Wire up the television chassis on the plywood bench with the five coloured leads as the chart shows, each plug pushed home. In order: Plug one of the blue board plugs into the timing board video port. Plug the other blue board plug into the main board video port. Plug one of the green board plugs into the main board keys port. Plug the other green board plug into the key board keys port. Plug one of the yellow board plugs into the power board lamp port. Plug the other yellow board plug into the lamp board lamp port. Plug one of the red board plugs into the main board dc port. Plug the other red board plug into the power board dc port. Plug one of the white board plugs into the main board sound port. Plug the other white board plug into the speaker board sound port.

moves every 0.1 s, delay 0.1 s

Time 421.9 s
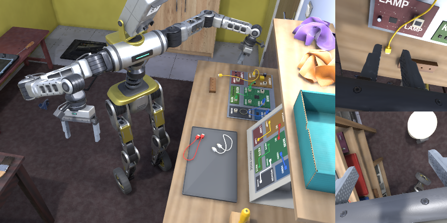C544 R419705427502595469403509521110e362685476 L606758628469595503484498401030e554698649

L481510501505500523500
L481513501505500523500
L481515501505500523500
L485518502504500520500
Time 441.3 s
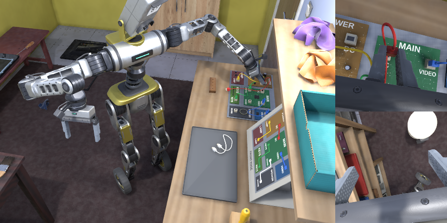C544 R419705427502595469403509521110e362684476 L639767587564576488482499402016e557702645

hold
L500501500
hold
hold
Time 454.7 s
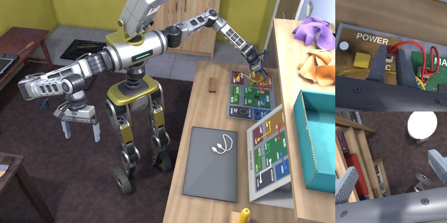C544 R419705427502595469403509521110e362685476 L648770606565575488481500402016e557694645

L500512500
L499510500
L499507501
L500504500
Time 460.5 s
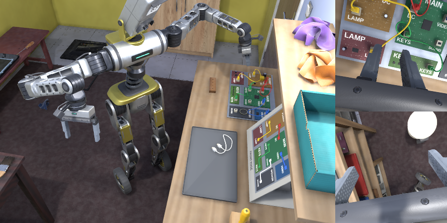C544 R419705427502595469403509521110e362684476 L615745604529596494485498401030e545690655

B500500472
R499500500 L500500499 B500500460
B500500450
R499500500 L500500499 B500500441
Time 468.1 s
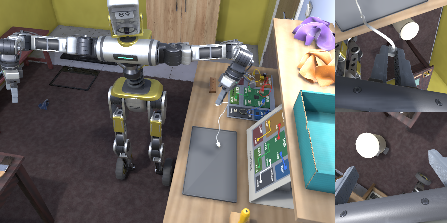C544 R329705488480595476444509582110e321684563 L552705480464590476450460424012e579691556

L497469501
L498478501499499500500
L499489500
hold
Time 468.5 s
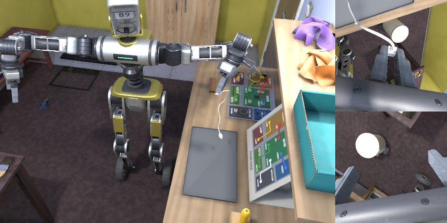C544 R329705488480595476444509582110e321684563 L551693481467589469452456424012e579691552

L500500500
hold
hold
hold
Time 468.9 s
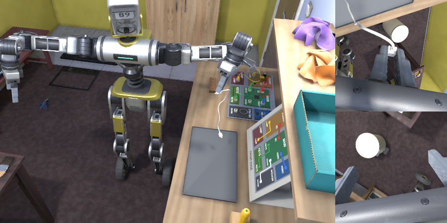C544 R329705488480595476444509582110e321684563 L551693481467589469452456424012e579691551

hold
hold
hold
hold
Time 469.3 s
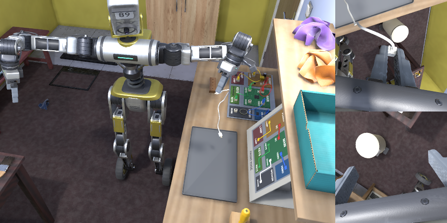C544 R329705488480595476444509582110e321684563 L551693481467589469452456424012e579691551

hold
B500500501
B500500507
B500500516
B500500526
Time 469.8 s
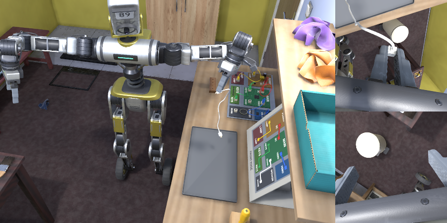C544 R330705487481595476442509581110e321684562 L552693482467589469453456424012e579691552

R501500499 B500500536
L501500501 B500500545
B500500553
B500500560
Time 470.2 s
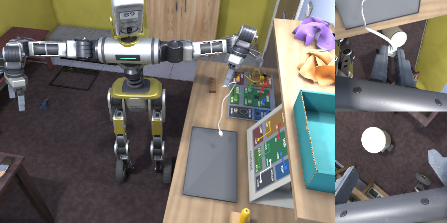C544 R342705473484595474433509574110e323684549 L562693495471589465462456419012e581691566

R501500500 B500500566
B500500571
B500500575
B500500578
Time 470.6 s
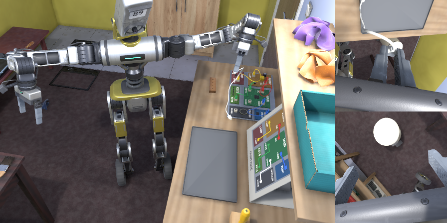C544 R365705452489595471419509559110e330684523 L576693519479589460480456413012e579691592

L500500501 B500500580
B500500580
B500500578
B500500576
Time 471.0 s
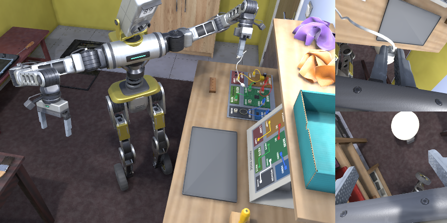C544 R396705435497595469408509537110e345684496 L584693551489589456502456410012e570691622

B500500572
B500500567
B500500561
L500500499 B500500554
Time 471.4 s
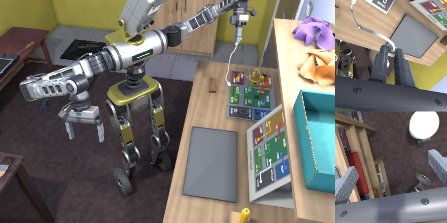C544 R427705426503595469402509517110e364684474 L586693580499589455521456413012e556691647

B500500546
B500500538
R499500500 B500500528
B500500518
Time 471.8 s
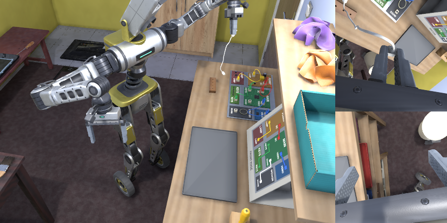C544 R446705424507595470400509504110e379684462 L583693598505589455532456416012e544691661

R499500499 L500499499 B500500508
R499500499
L500500499
hold
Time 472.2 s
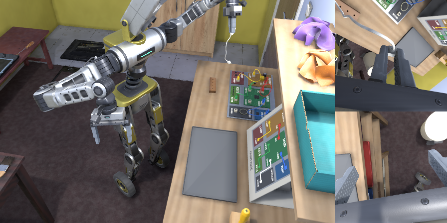C544 R449705424508595470400509501110e383684460 L583693600506589455534456417012e541691664

hold
hold
hold
hold
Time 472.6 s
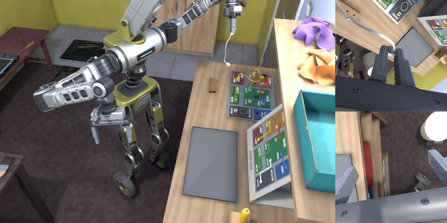C544 R449705424508595470400509501110e383684460 L583693600506589455534456417012e541691664

hold
hold
hold
hold
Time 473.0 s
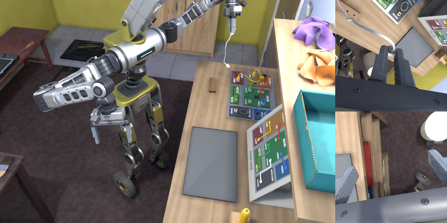C544 R449705424508595470400509501110e383684460 L583693600506589455534456417012e541691664

hold
hold
hold
hold
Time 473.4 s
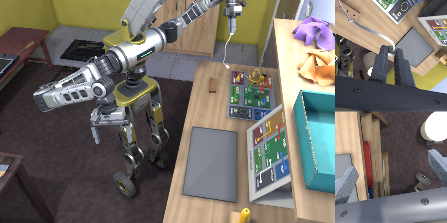C544 R449705424508595470400509501110e383684460 L583693600506589455534456417012e541691664

hold
hold
hold
hold
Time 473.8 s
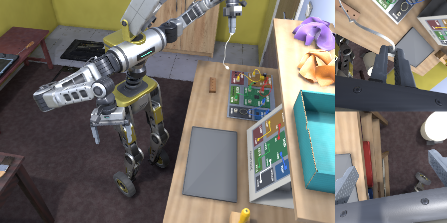C544 R449705424508595470400509501110e383684460 L583693600506589455534456417012e541691664

L490504491501501500500
L480508481502502499500
L470512472505504501500
L462514465507507504500
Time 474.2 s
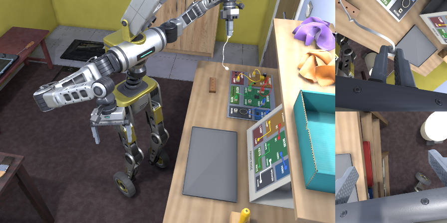C544 R449705424508595470400509501110e383684460 L577695595506590457532458415012e541691664

L458516460510509507500
L456517458512511510500
L455518457513513510500
L456518458512514509500e539501443
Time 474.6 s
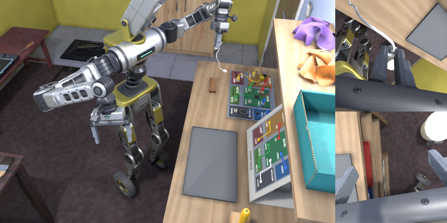C544 R449705424508595470400509501110e383684460 L559702577490596473523476406012e553691654

L460521458510514506500e533502441
L469526459508514502500e525504444
L494536466505512496500
L522541477502511489500
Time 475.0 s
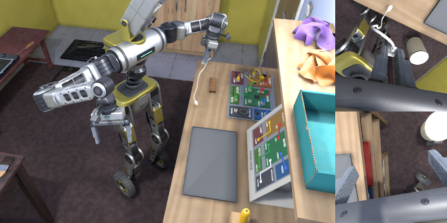C544 R449705424508595470400509501110e383684460 L544713559480598491503492400012e569692629

L544539493500510483500
L556534504499509479500
L560530510498508476500
L560528512499506474500
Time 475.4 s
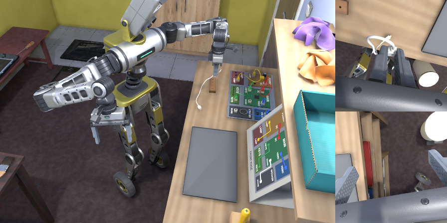C544 R449705424508595470400509501110e383684460 L563730556504600493487494401012e569697627

L560526513499505474500
L560527513499504474500
L560529513499503474500
L560531512500502475500
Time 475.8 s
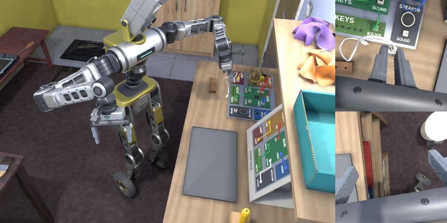C544 R449705424508595470400509501110e383684460 L587742561540591491479499402012e565700637

L556535510497499477500
L551538508493497479500
L540538505494498485500
L528536502497499492500e502509493
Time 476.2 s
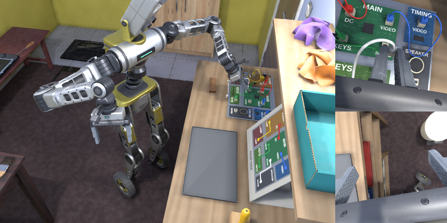C544 R449705424508595470400509501110e383684460 L610758564566574487480500402012e562703642

L518530500
L511522500
L505512501501500499500
hold
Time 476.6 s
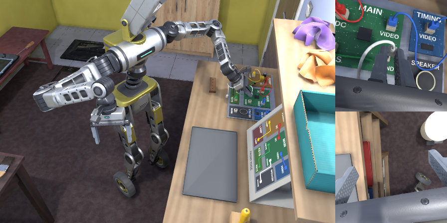C544 R449705424508595470400509501110e383684460 L616770564569571486481499402012e563707638

L501500501
hold
L501500501
hold
L500503501
L500508501
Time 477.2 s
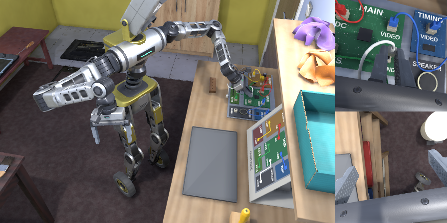C544 R449705424508595470400509501110e383684460 L616770564569571487481500402012e563708638

L500511501
L500511500
L500509500500499499500
L500506500
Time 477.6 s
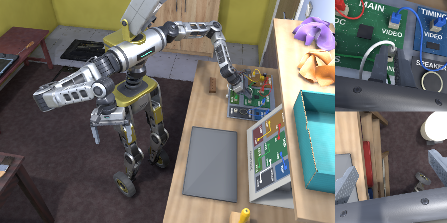C544 R449705424508595470400509501110e383684460 L616774564569571487481500402012e563709637

L500503500500500500500
hold
hold
L500502501
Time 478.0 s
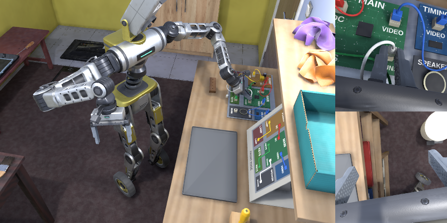C544 R449705424508595470400509501110e383684460 L616776564570570487481500402012e563710637

L500504500
L500505500
L500505500
L500508500
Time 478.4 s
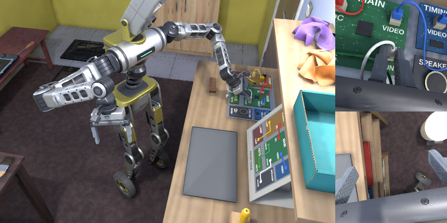C544 R449705424508595470400509501110e383684460 L616777564570570487481500402012e563711636

L500511500
L500514501
L500515501
L500512500
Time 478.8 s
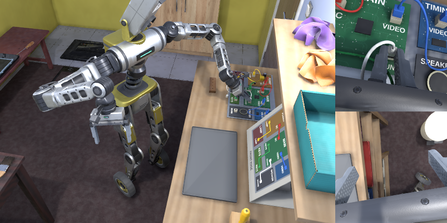C544 R449705424508595470400509501110e383684460 L616779564571569487481500402012e563712636

hold
L500508501
L500504501
L500501501
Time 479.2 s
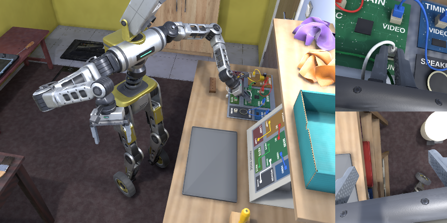C544 R449705424508595470400509501110e383684460 L616779564571569487482500402012e563712636

L500500500
L500499500
hold
hold
hold
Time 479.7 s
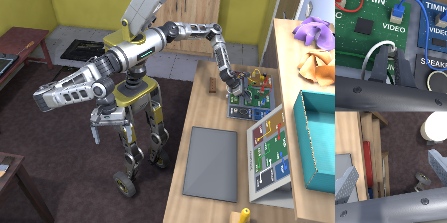C544 R449705424508595470400509501110e383684460 L616779564570570487481500402012e563712636

L500499500500500500518
hold
hold
hold
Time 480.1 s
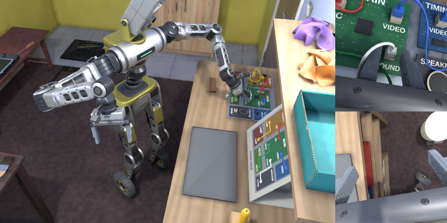C544 R449705424508595470400509501110e383684460 L616779564570570487481500402030e563712636

hold
L496495501
L493490502
L492486502
L492487502
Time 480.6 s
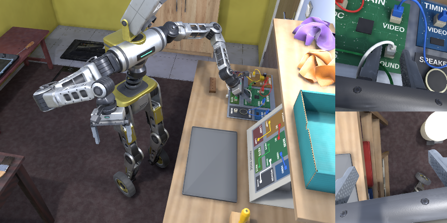C544 R449705424508595470400509501110e383684460 L615777565570570487481500402030e563711637

L495492501
hold
hold
hold
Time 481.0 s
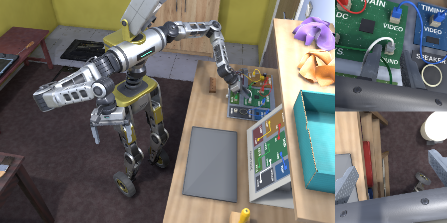C544 R449705424508595470400509501110e383684460 L613773565570570487481500402030e562709639

hold
hold
L492490502
L484479504499499500500
